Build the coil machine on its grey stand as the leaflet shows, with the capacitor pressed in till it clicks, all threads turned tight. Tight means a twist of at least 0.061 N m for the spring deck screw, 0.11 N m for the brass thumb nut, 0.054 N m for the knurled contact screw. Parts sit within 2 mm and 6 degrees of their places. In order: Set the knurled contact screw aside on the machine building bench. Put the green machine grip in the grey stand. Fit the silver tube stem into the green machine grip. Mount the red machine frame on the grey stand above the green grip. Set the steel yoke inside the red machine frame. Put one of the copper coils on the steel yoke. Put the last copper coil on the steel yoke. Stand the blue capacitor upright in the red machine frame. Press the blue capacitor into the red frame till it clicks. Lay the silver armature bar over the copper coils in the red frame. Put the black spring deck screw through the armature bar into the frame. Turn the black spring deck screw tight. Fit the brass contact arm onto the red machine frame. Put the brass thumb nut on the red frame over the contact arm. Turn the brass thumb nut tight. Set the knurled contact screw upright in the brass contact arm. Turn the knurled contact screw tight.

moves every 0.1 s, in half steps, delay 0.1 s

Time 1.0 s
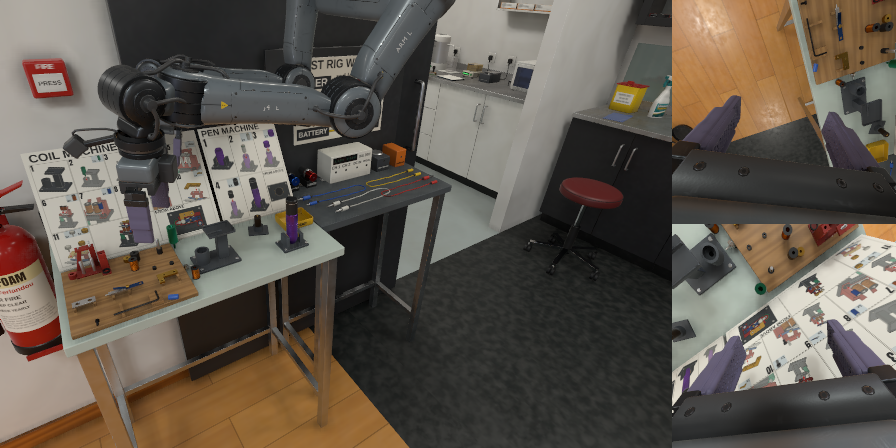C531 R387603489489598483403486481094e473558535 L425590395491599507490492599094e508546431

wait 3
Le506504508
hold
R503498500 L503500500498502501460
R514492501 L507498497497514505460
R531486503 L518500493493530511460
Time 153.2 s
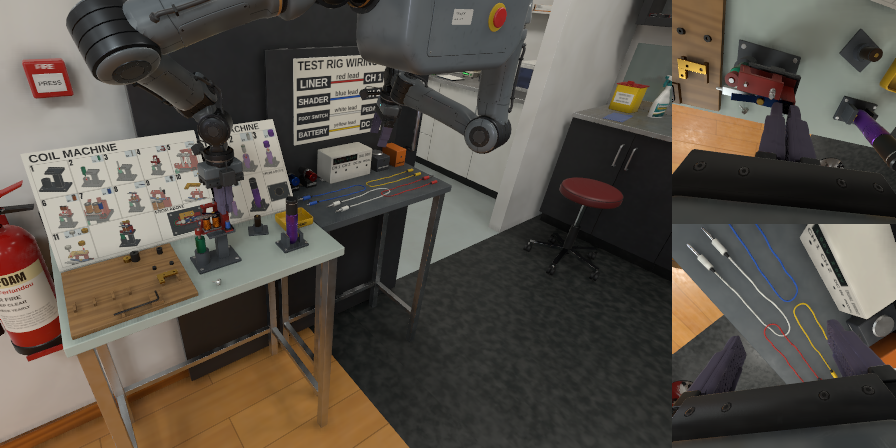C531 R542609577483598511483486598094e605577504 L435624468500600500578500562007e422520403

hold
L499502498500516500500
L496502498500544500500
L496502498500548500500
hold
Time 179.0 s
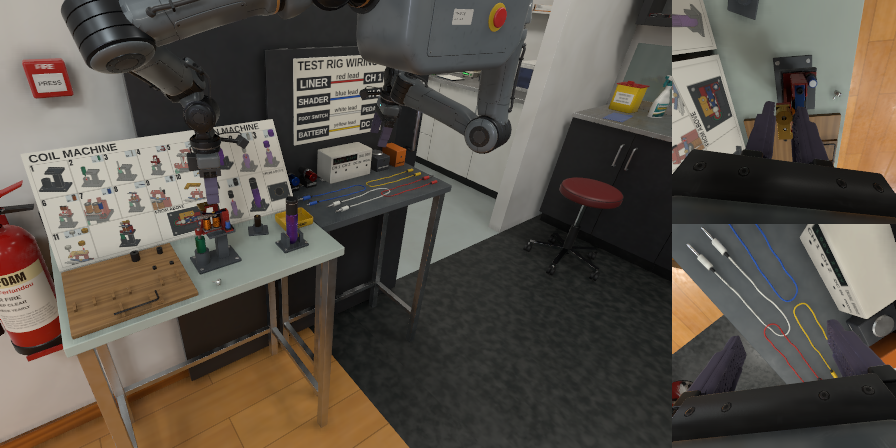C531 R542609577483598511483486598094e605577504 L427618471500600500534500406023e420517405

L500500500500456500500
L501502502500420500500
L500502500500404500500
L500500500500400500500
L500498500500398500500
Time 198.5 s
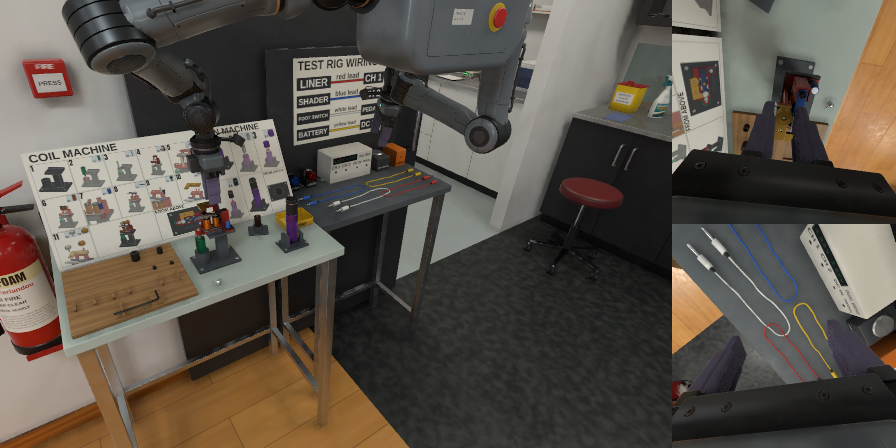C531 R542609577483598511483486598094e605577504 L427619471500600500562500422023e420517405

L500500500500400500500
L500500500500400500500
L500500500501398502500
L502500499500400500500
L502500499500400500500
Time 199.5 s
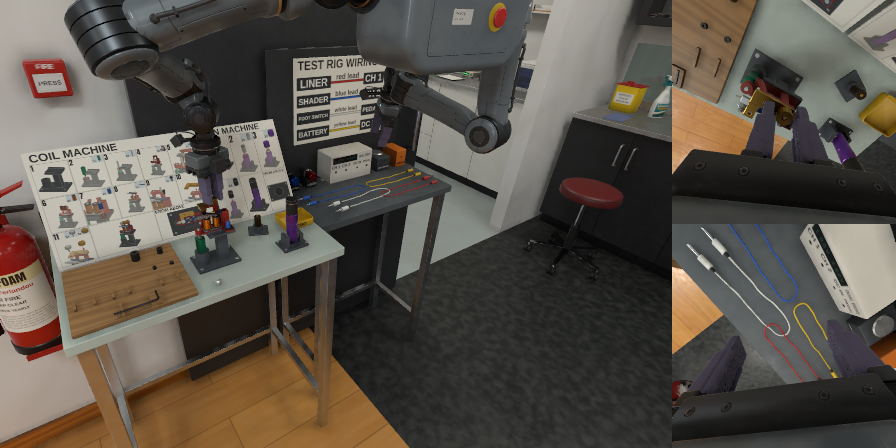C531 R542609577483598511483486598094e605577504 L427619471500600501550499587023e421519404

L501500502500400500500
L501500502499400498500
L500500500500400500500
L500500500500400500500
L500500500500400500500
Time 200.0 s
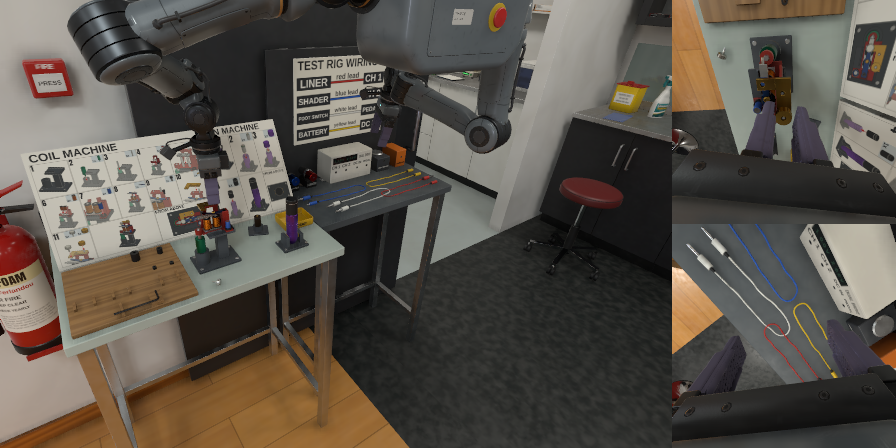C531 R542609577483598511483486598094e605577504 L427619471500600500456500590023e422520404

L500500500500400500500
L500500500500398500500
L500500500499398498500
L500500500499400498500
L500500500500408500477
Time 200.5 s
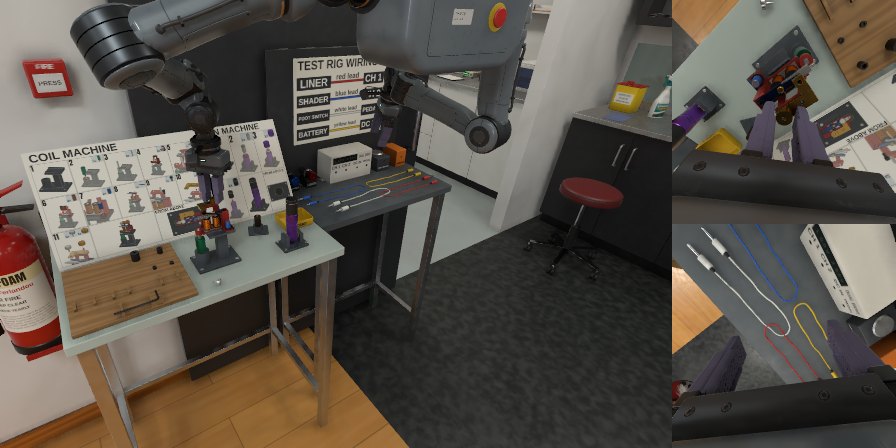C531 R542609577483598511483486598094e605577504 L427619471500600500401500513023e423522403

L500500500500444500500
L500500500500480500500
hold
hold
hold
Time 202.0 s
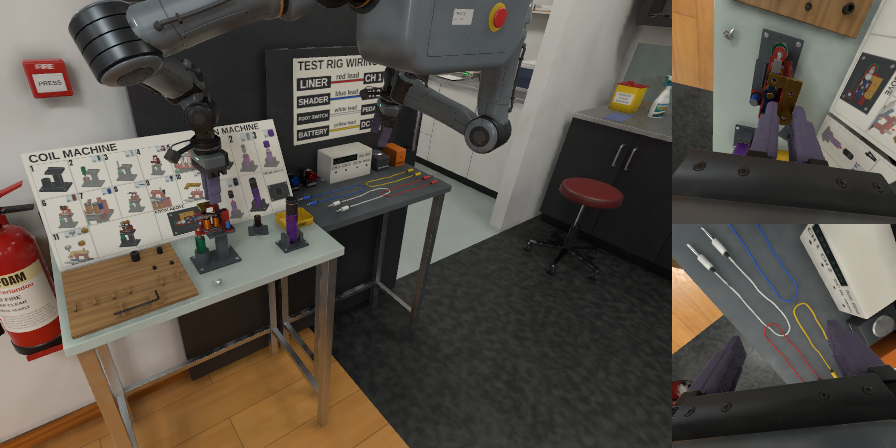C531 R542609577483598511483486598094e605577504 L427619471500600500454500589017e422520404

L500500500500600500500
L500500500500600500500
L500500500500602500500
L500500500500602500500
L500500500500600500500
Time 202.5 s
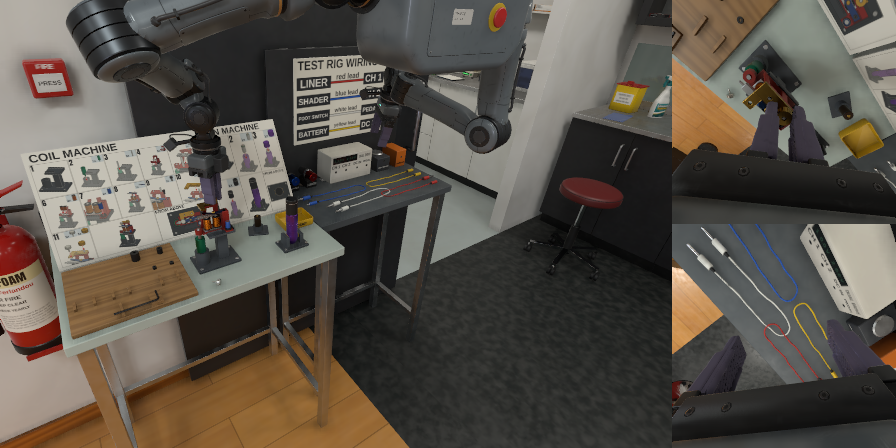C531 R542609577483598511483486598094e605577504 L427619471500600500547500588017e421519404

L500500500500600500500
L500500500500600500500
L500500500500600500500
L500500500500602500500
L500500500500602500500
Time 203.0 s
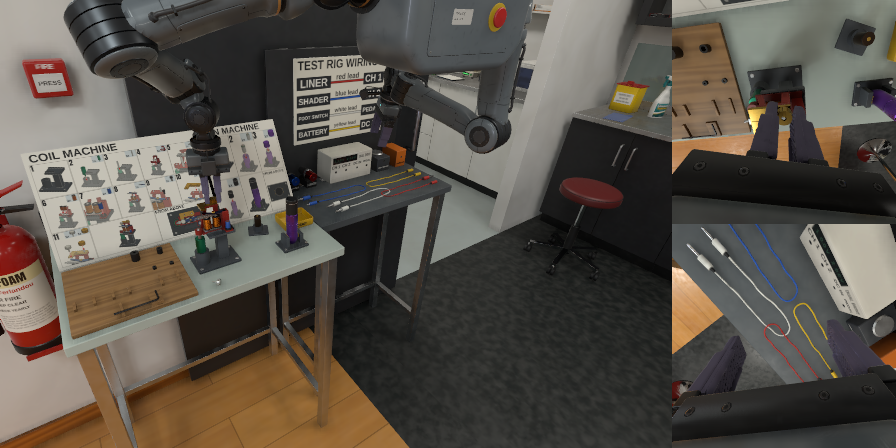C531 R542609577483598511483486598094e605577504 L427619471500600500598500520017e421518405

L500500500500600500500
L500500500500600500500
L500500500500600500500
L500500500500600500500
L500500500500594500500
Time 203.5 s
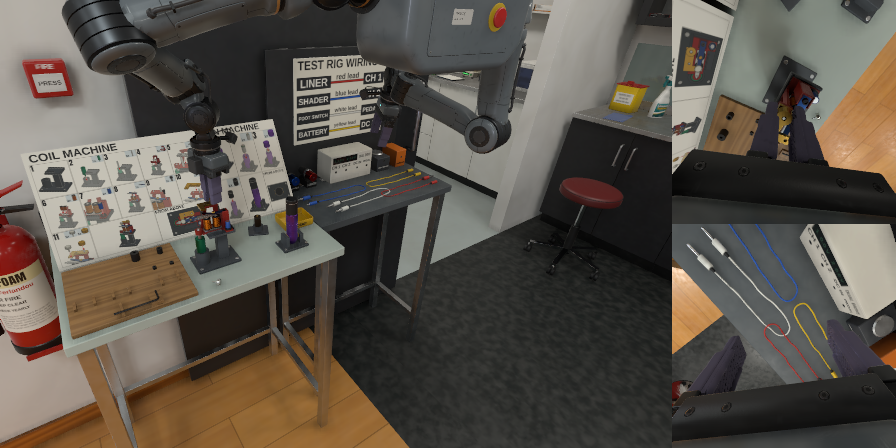C531 R542609577483598511483486598094e605577504 L427619471500600500572500430017e420517405

L500500500500558500500
L500500500500520500500
hold
hold
L500500500500498500510
L500500500500498500506
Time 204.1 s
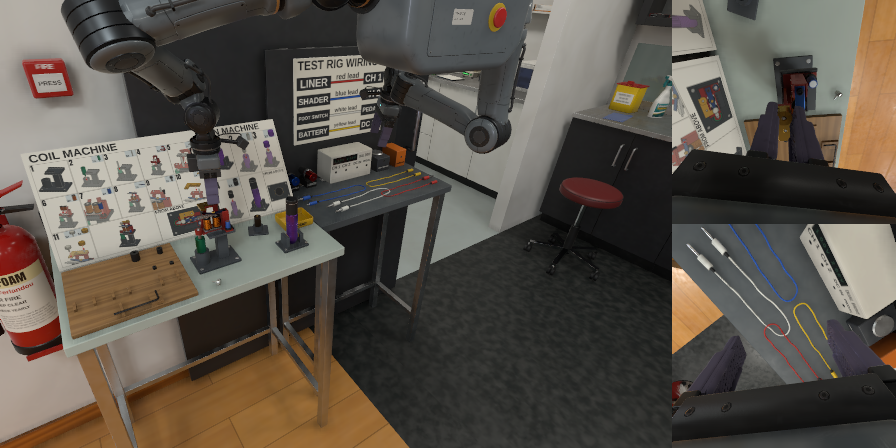C531 R542609577483598511483486598094e605577504 L427619471500600500533500406017e420517405

L500500500500500500500
hold
hold
hold
L500500500500492500500
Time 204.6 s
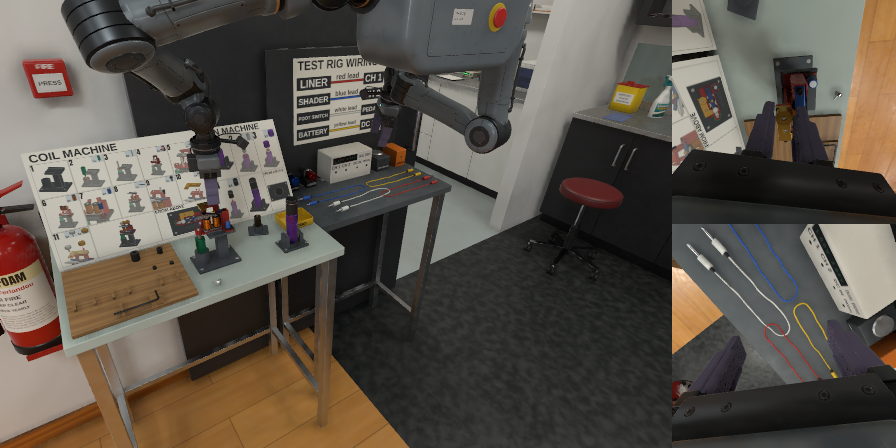C531 R542609577483598511483486598094e605577504 L427619471500600500534500406023e420517405

L500500500500456500500
L500500500500418500500
L500500500500402500500
L500500500500400500500
L500500500500398500500
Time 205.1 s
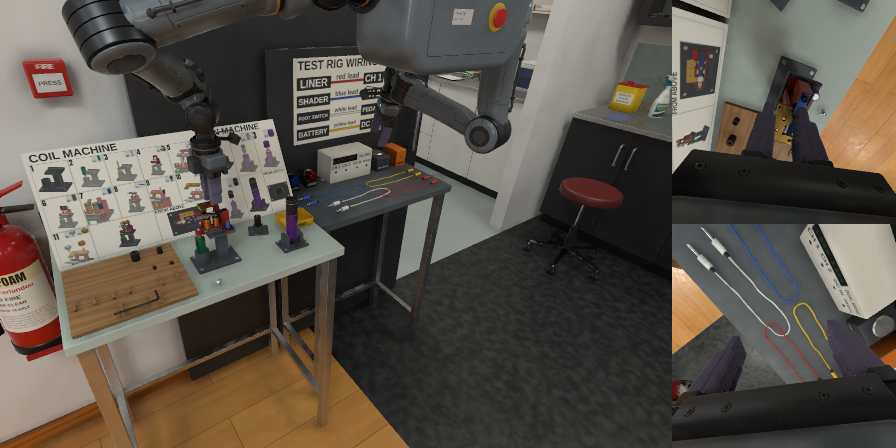C531 R542609577483598511483486598094e605577504 L427619471500600500577500436023e420517405

L500500500500398500500
L500500500500400500500
L500500500500398500500
L502500499500398500500
L500500500500400500500
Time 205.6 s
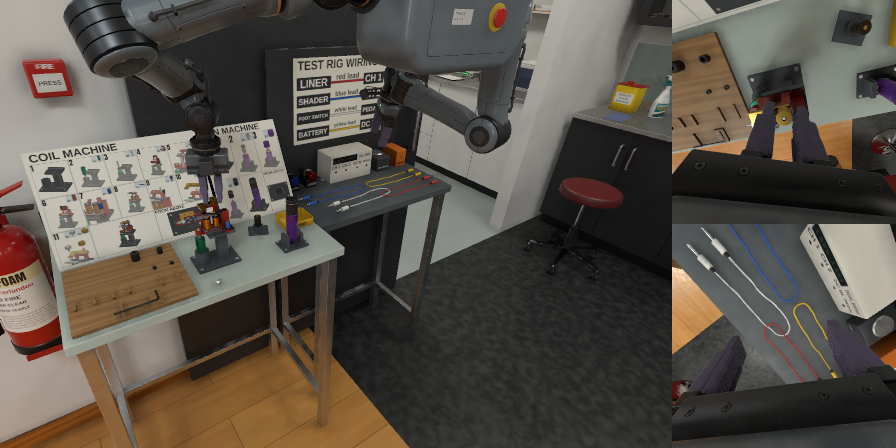C531 R542609577483598511483486598094e605577504 L427619471500600500596500528023e421518405

L500500500500400500500
L500500500500398500500
L500500500500398500500
L500500500500400500500
L501500502500400500500
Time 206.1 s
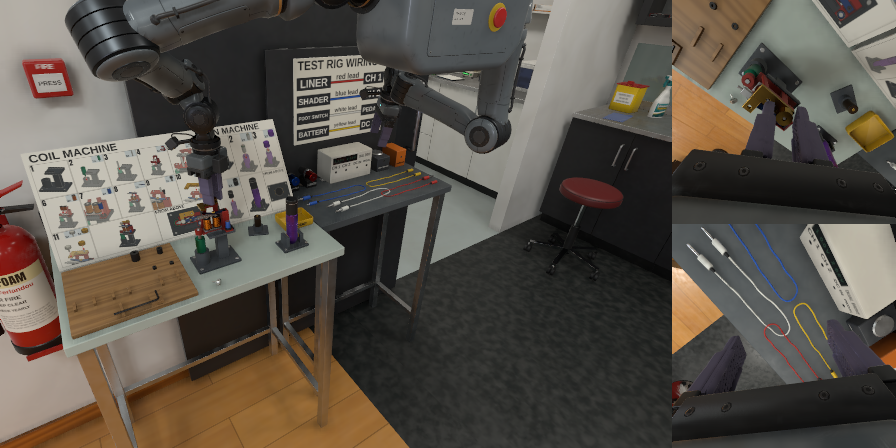C531 R542609577483598511483486598094e605577504 L427619471500600500530500595023e421519404

L501500502500398500500
L500500500500398500500
L500500500500398500500
L500500500500400500500
L500500500499408498477
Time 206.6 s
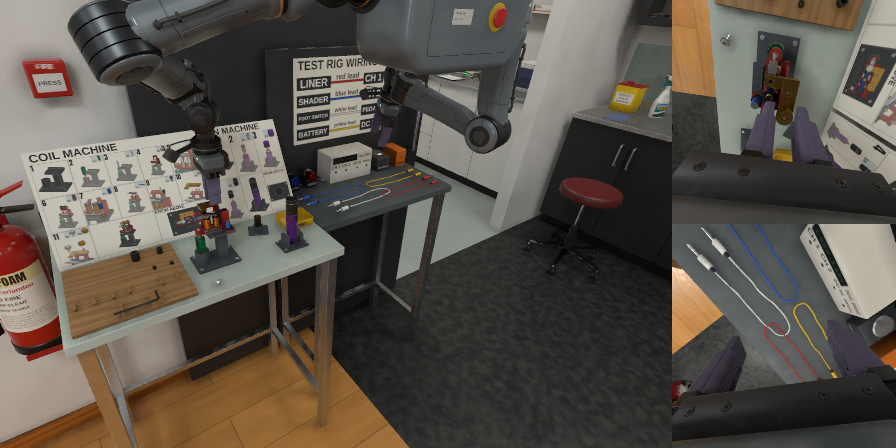C531 R542609577483598511483486598094e605577504 L427619471500600501437499578023e422521403

L500500500499442498500
L498500501500480500500
L500500500
hold
hold
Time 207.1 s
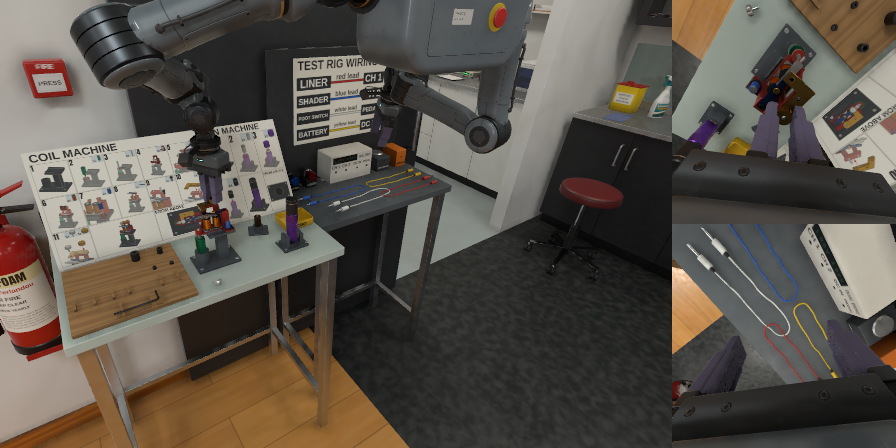C531 R542609577483598511483486598094e605577504 L427619471500600500410500543017e423522403

L500500500500508500500
L500500500500542500500
L500500500500580500500
L500500500500596500500
L500500500500598500500
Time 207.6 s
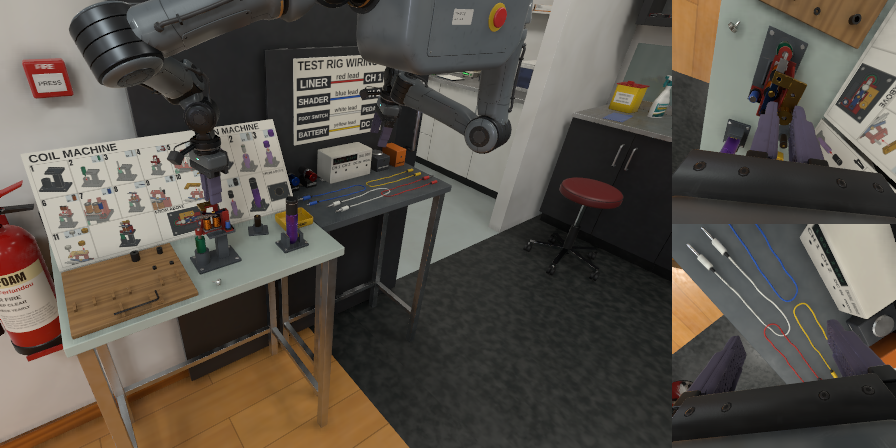C531 R542609577483598511483486598094e605577504 L427619471500600500435500576017e422521404

L500500500500598500500
L500500500500600500500
L500500500500600500500
L500500500500598500500
L500500500500598500500
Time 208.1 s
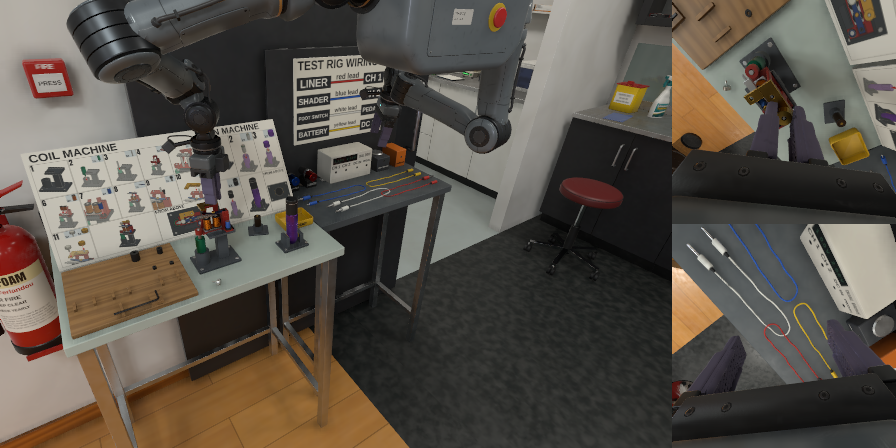C531 R542609577483598511483486598094e605577504 L427619471500600500524500597017e421520404

L500500500500600500500
L500500500500600500500
L500500500502598499500
L500500500502598499500
L500500500500600500500
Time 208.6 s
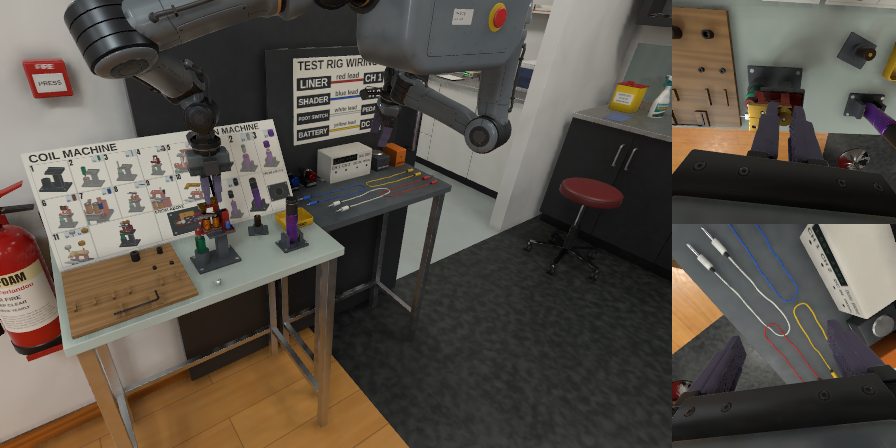C531 R542609577483598511483486598094e605577504 L427619471500600500593500536016e421518405

L500500500500600500500
L500500500500594500500
L499500498500558500500
hold
L498500501500502500500
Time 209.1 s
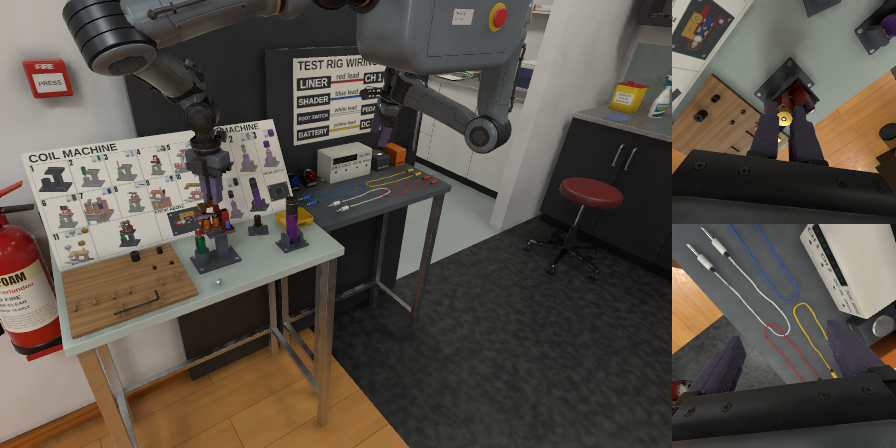C531 R542609577483598511483486598094e605577504 L427619471500600500594500465017e420517405

hold
L498500501500504500500
L500500500500530500500
L499500498501550502500
L499500498501536502500
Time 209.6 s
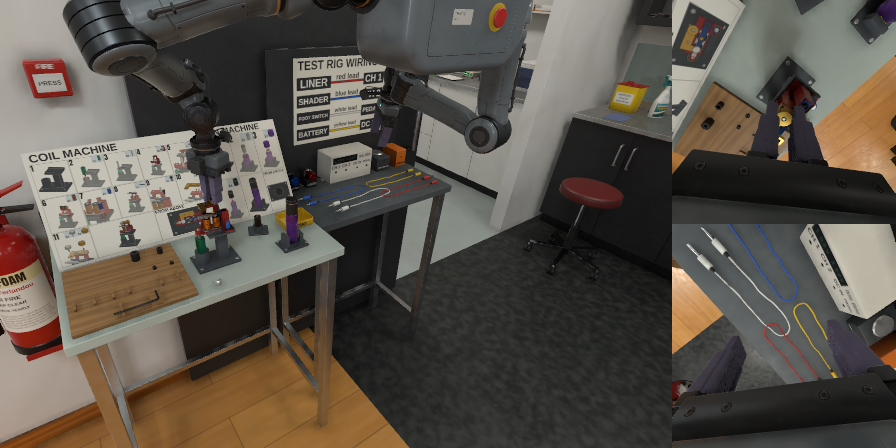C531 R542609577483598511483486598094e605577504 L427619471500600500587500450016e420518405

hold
hold
L500500500500502500510
L500500500500502500507
hold
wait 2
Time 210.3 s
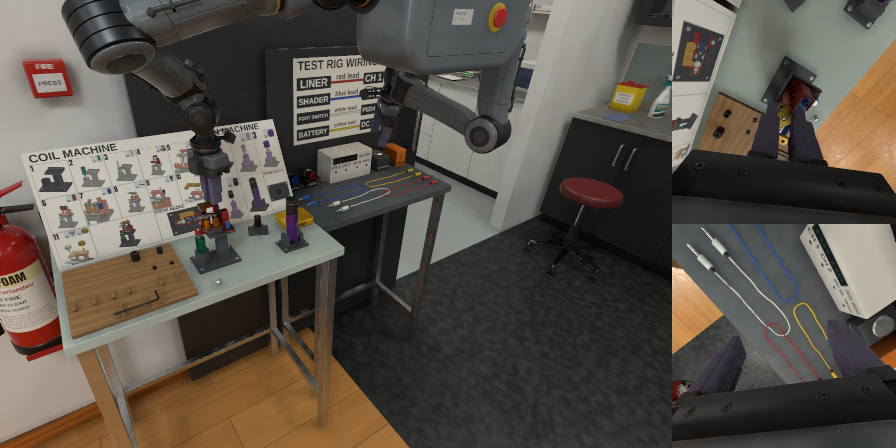C531 R542609577483598511483486598094e605577504 L427619471500600501581500442020e420517405

hold
hold
hold
L500488500
L500474500498498501500
L502466493498484504500
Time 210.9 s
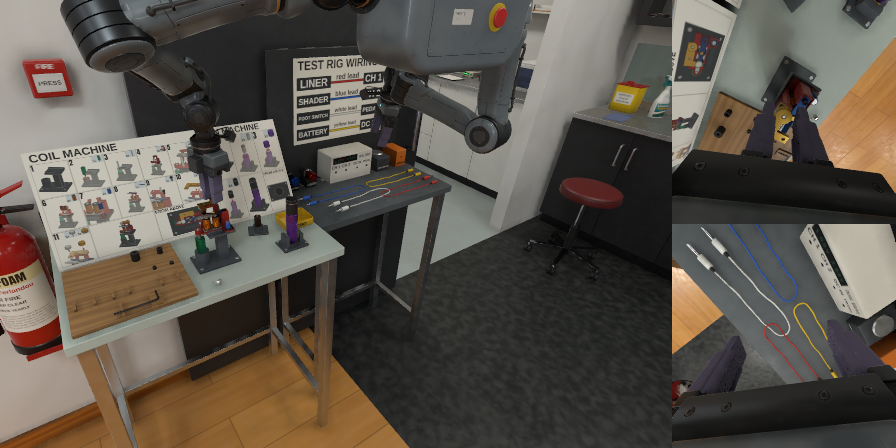C531 R542609577483598511483486598094e605577504 L427617471500600500581500442023e420516405

L506468485502468509506
L510488471505444516500
L514512460506422521500
L517528455512412524500
L517536455516410526500
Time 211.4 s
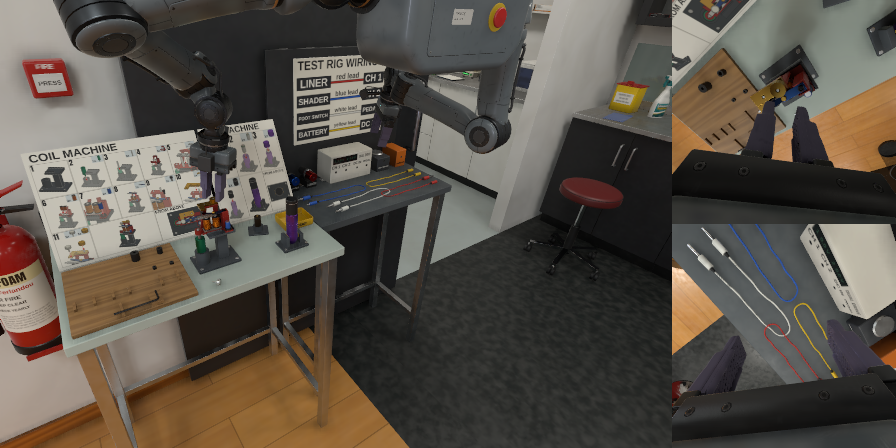C531 R542609577483598511483486598094e605577504 L430615464486599500598514489025e420510401

L517542455521410526500
L519548456526414525500
L517548461525426521500
L512544467525438518500
L510542471524446517500
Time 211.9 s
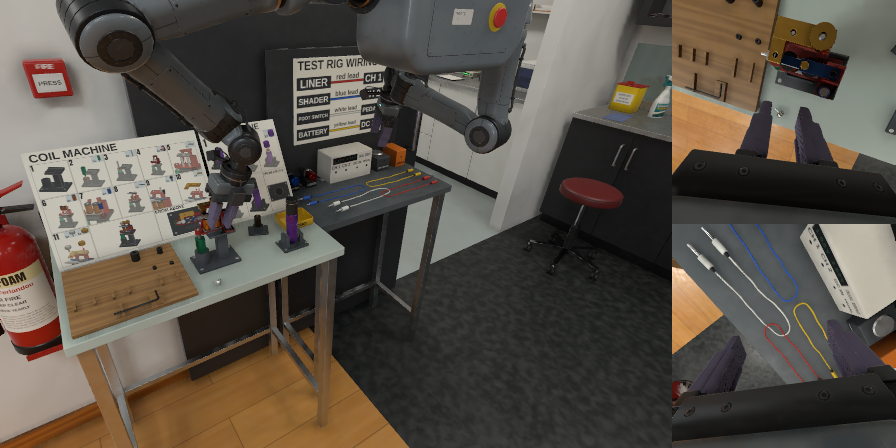C531 R542609577483598511483486598094e605577504 L435627452463593500571528565029e423514397

L510542474523452515500
L510540477521458514500
L508538478521462514500
L506540479523462515500
L502554477527458517500
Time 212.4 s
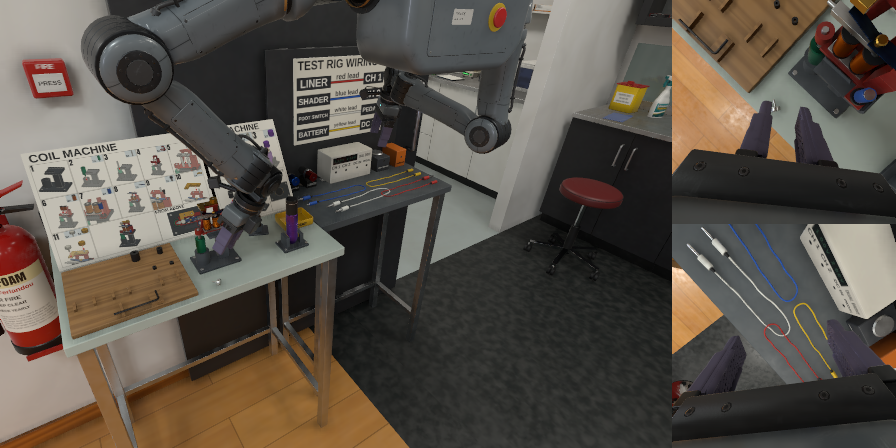C531 R542609577483598511483486598094e605577504 L438638445451587500531518593029e429524394

L497570474532454518500
L493560482526466513500
L491536492513482507500
L490516500
hold
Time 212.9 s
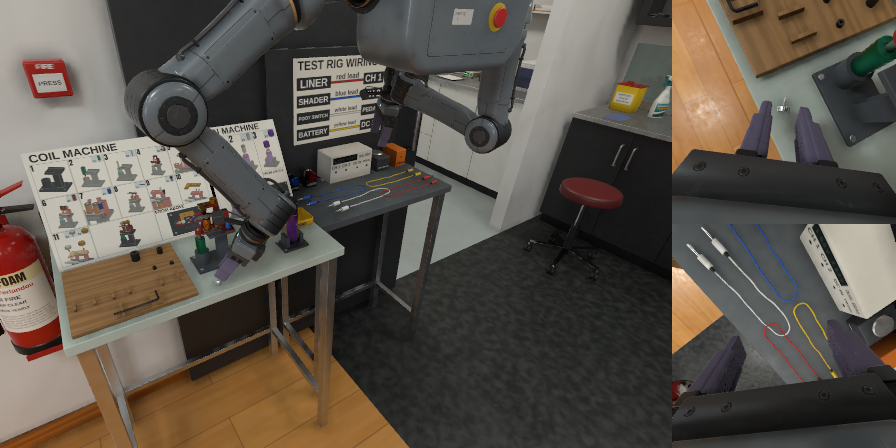C531 R542609577483598511483486598094e605577504 L436652439441581500500500600029e439540396

hold
L500500500
hold
L497504500
L493510501
L486520501
L482528500
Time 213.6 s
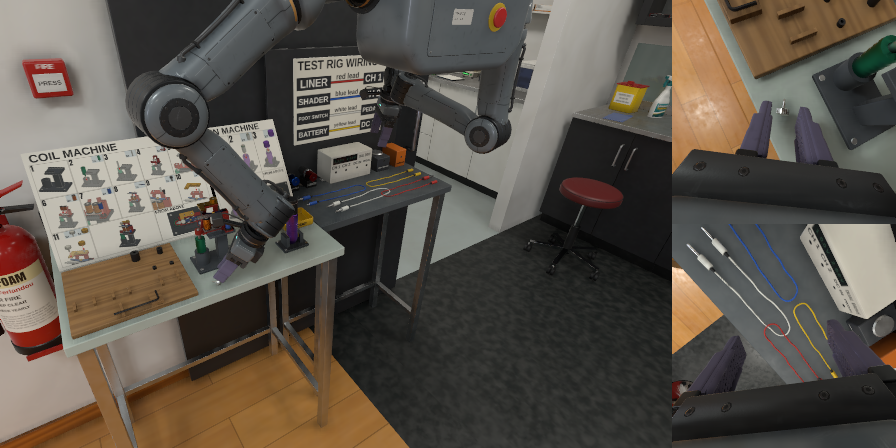C531 R542609577483598511483486598094e605577504 L436653440441581500500500600029e439541396

L484524500500500497500
L490516500
L494508499
hold
hold
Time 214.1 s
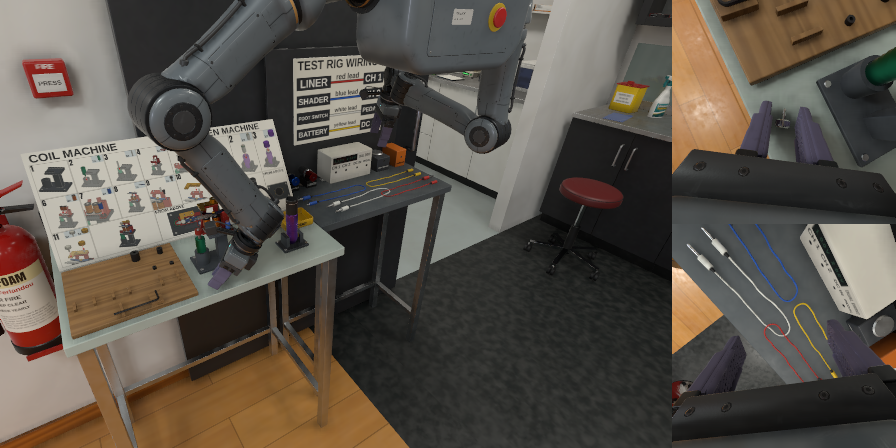C531 R542609577483598511483486598094e605577504 L432659440442582500500500600029e440542396

L500500500500500500471
hold
hold
hold
hold
hold
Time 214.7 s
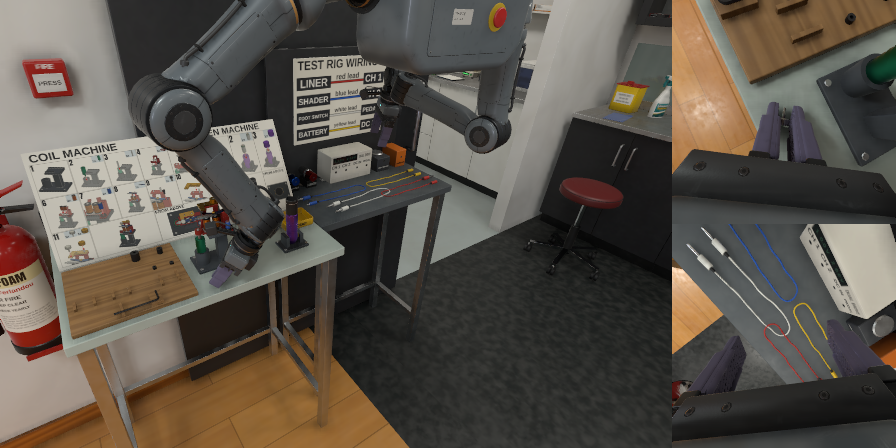C531 R542609577483598511483486598094e605577504 L432659440442582500500500600014e440542396

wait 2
L498488501503498500500
L497470503506496501500
L496448508520486499500
L494430515537472498500
L491430520552460497500
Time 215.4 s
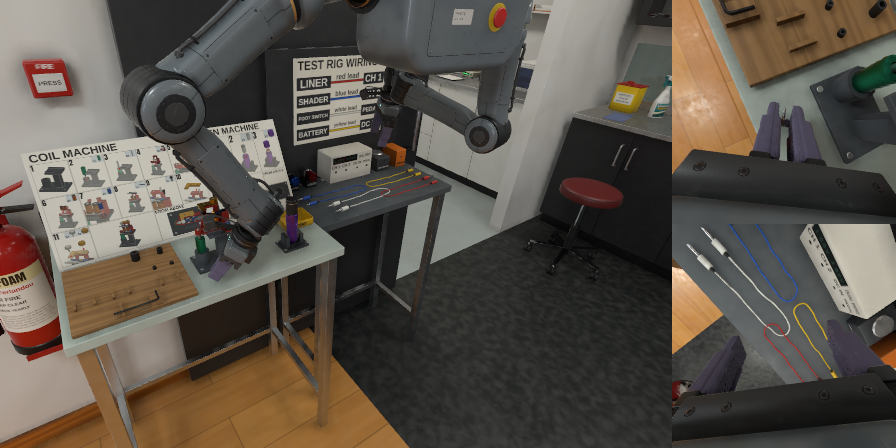C531 R542609577483598511483486598094e605577504 L432652441442582503495492600014e438538394

L487438526563452492500
L486446527570448487500e481454490
L486450527570448485500
L489452527569450480500
L491452528569450475500
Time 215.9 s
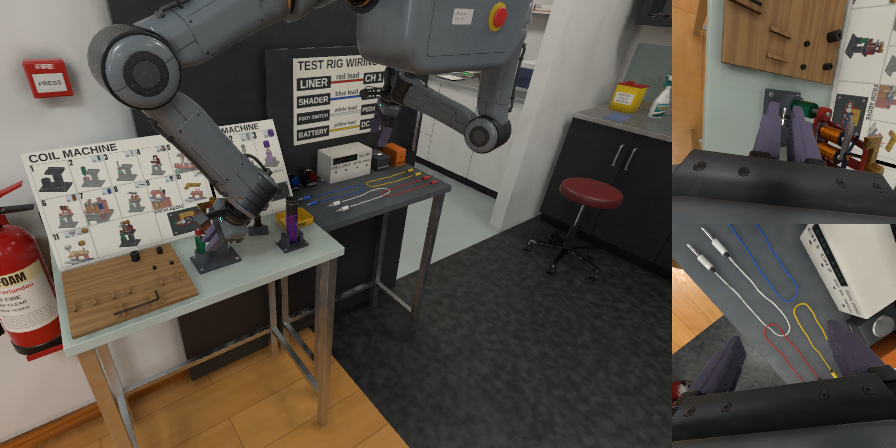C531 R542609577483598511483486598094e605577504 L428635447443578525451443566014e433525390

L489452527569452470500
L489452527566454467500
L489450527565454463500
L489450527565456460500
L490456526564458456500
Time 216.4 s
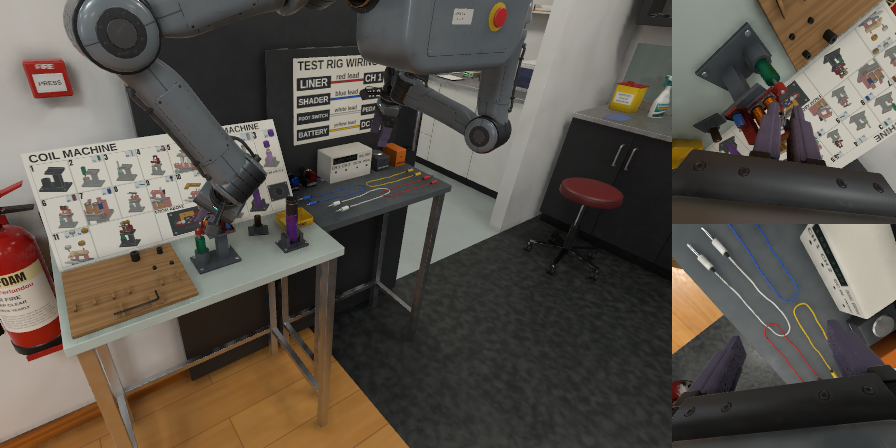C531 R542609577483598511483486598094e605577504 L426621455448570549418443494014e428513389

L490464526562462452500
L492482522551468458500
L493504516539476466500
L498516510524486478500
L498516504511494491500
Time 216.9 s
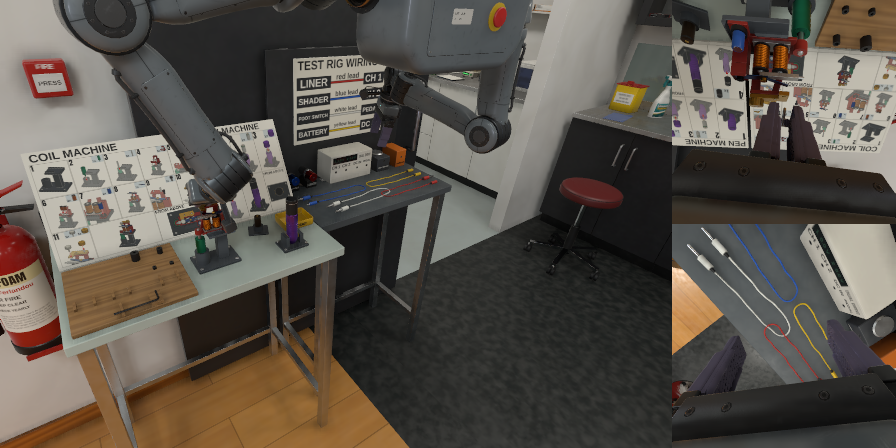C531 R542609577483598511483486598094e605577504 L423614461455559567415494448014e427510390

hold
L500502500
hold
hold
hold
hold
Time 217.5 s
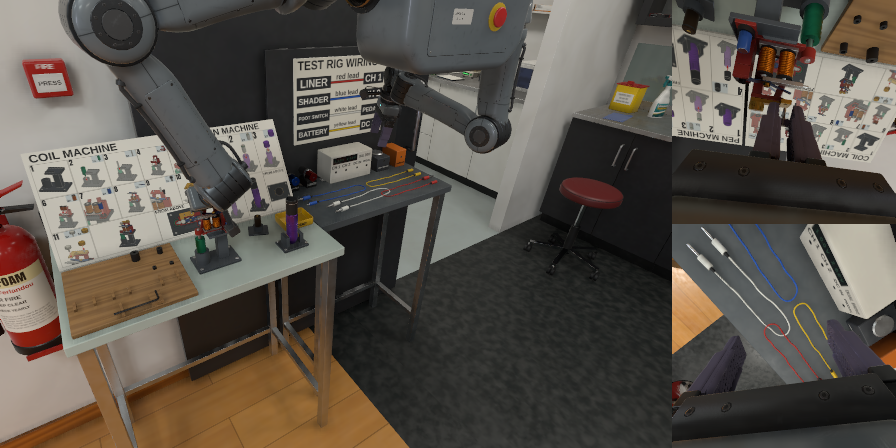C531 R542609577483598511483486598094e605577504 L423616462455557568416500445014e428512389

L498502501
hold
L500502500
L500506500
L500510500500502500500
L500510500
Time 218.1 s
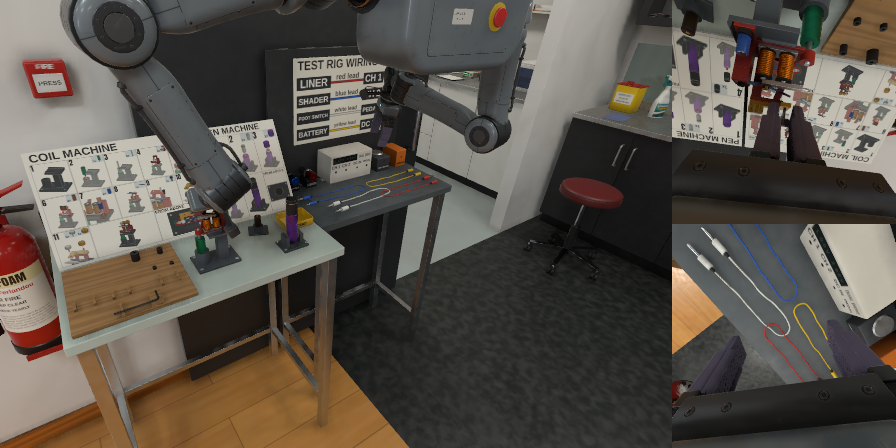C531 R542609577483598511483486598094e605577504 L423618462455557569416500446014e428513389

L500510500
L500510500
L500506500
L500504500
hold
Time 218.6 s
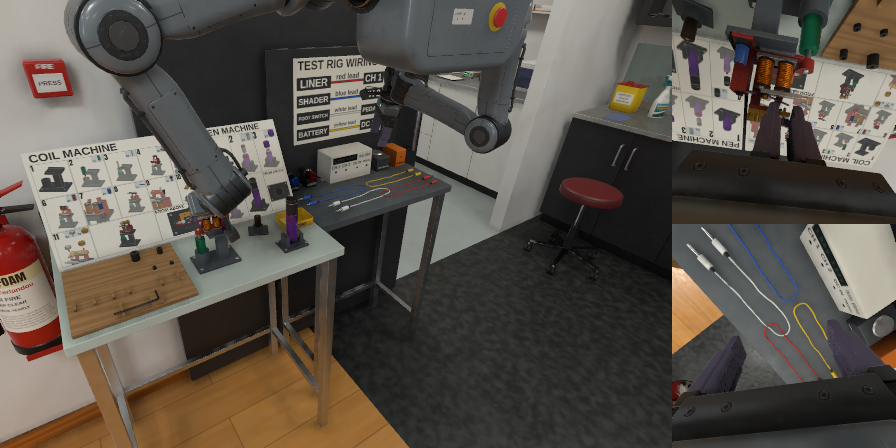C531 R542609577483598511483486598094e605577504 L423620462456557569416500446014e429515389

hold
L500502500500500500510
L500502500500500500507
hold
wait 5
L505492493
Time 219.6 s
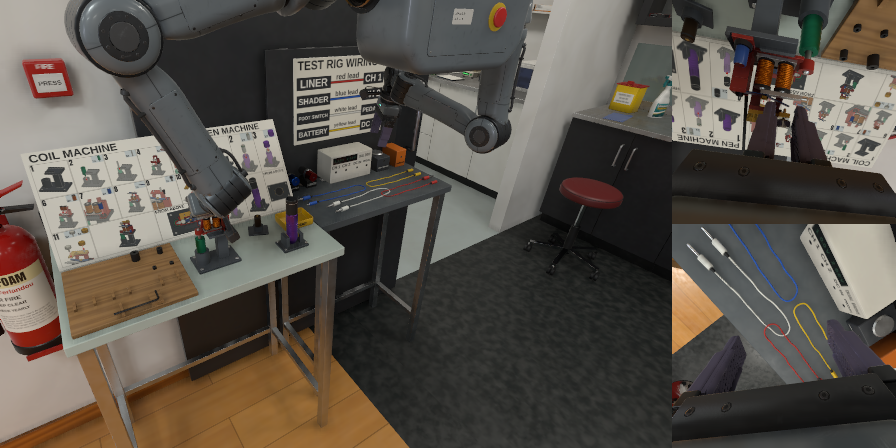C531 R542609577483598511483486598094e605577504 L423620462456557569416500446021e429515389

L509482485499498498500
L514476476495498491500
L515472477490494485500
L505478491480488472500
L498488504472482459500
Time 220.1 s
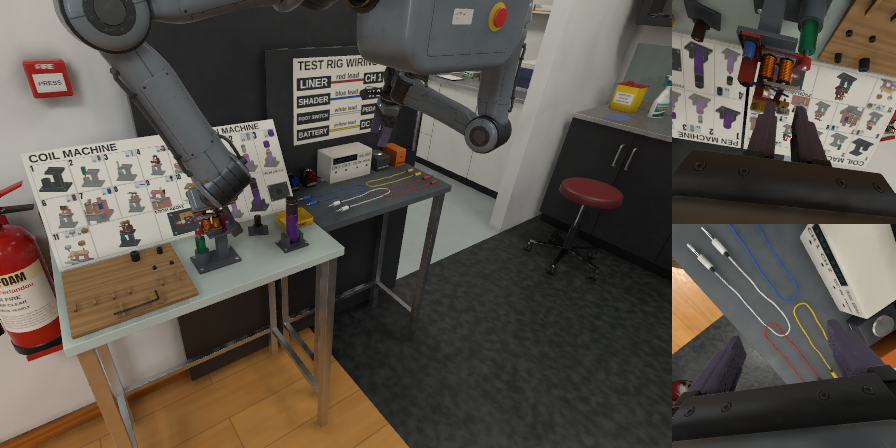C531 R542609577483598511483486598094e605577504 L426615458458563565417503444021e426507390

L492490512469480458500
L493494511468480464500
L495496509468480467500
L495494509469480468500
L492492506469480471500
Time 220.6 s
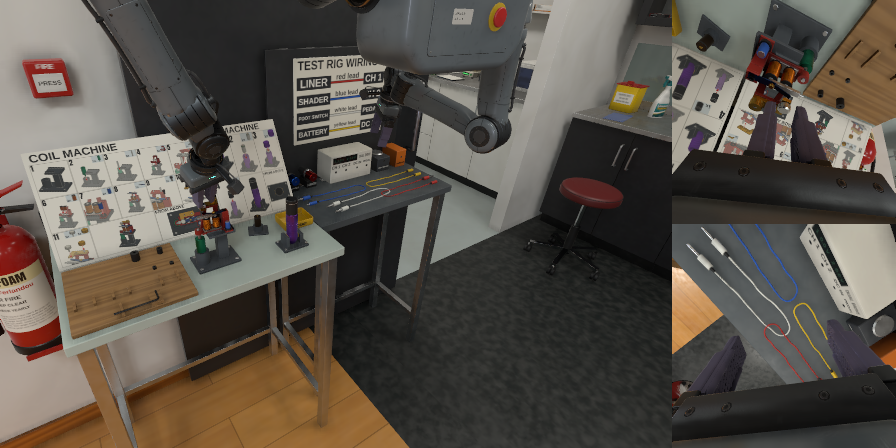C531 R542609577483598511483486598094e605577504 L425613460476590537432512427021e420486398

L492494506467480472500
L492504506466478474500
L492514506467476475500
L495516507475482482500
L498516504487492490500
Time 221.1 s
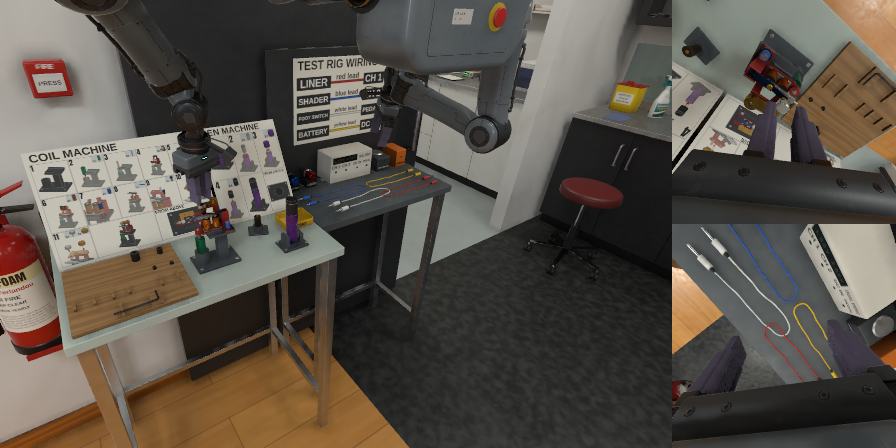C531 R542609577483598511483486598094e605577504 L423613462496600506451503413021e420500397

L501512502e507538502
hold
hold
hold
L498500501
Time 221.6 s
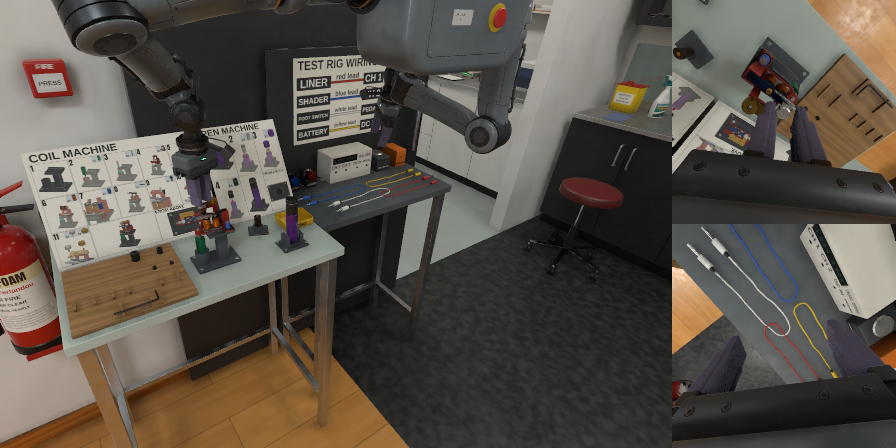C531 R542609577483598511483486598094e605577504 L423616462500600500454500411021e422509398

hold
L500502500
L500504500
L500508500
L500512500
L500510500
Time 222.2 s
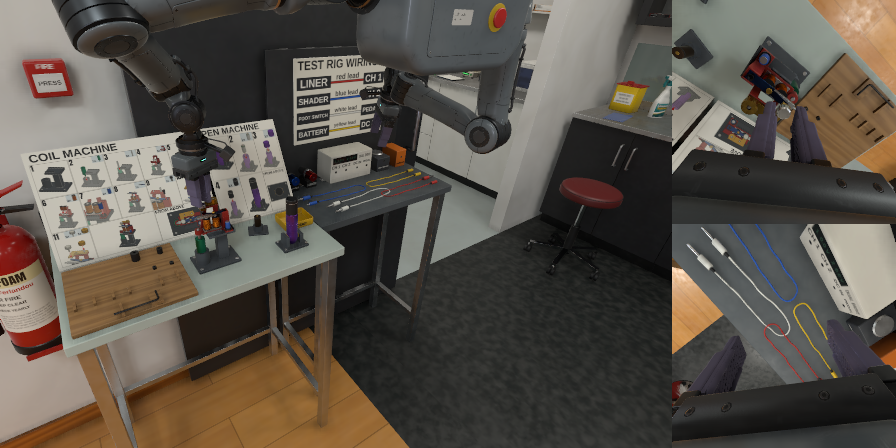C531 R542609577483598511483486598094e605577504 L423617462500600500454500411021e422510398

L500508500
hold
hold
L500500500500500500479
hold
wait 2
